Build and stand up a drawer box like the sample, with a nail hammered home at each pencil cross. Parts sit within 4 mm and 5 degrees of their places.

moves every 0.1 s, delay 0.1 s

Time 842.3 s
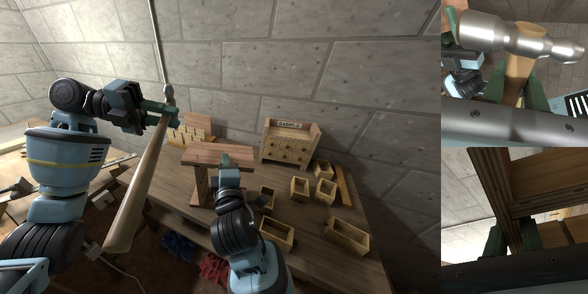C534 R500572344494498600497600502018e545625250 L472534329598519494516405472024e407582285 E496535

L490492500515491504500
L491493499515491504500e484497494
L491493499515491504500e484497494
L490493500515491505500e487498495
L490492500515491504500
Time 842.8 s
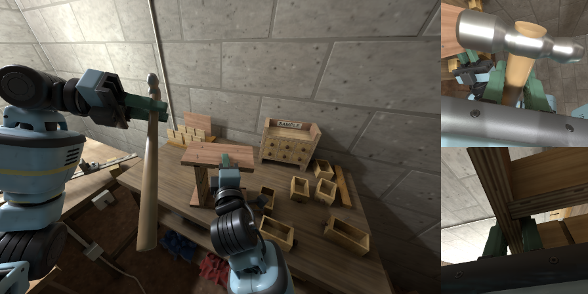C534 R500572344494498600497600502018e545625250 L467530329595526516530418451024e400581282 E496535

L490491499515492504500
L490492499514491504500
L489491500514491504500
L489491500515491504500
L490491499515491504500
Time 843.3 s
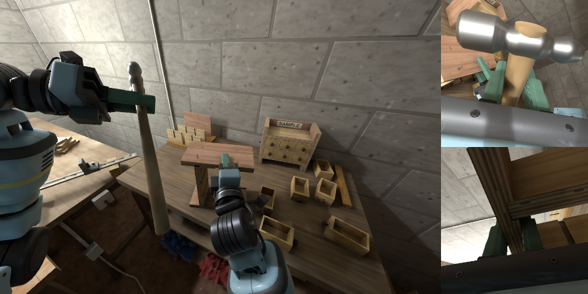C534 R500572344494498600496600502018e545625250 L461526329588525539546437437024e394581279 E496535

L490491499515491504500
L489491499515492504500
L489490499515492504500
L490491499514491504500
L490491499514491504500
